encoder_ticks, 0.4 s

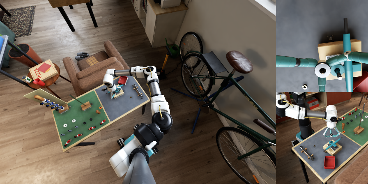R joints 78 38 -94 82 -99 76 -89, 556 -144 91, 0 0 -100, 70 -71 0, 20, tips 0 -16 166, 14 8 167, -15 8 167. Torso joints 403. Camera 37 -46 1166, 32 -26 -91, -63 -78 0
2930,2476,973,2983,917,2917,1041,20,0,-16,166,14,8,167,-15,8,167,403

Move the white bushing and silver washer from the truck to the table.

2885,2435,971,3020,869,2897,1632,6,0,-12,165,8,5,163,-8,5,163,403
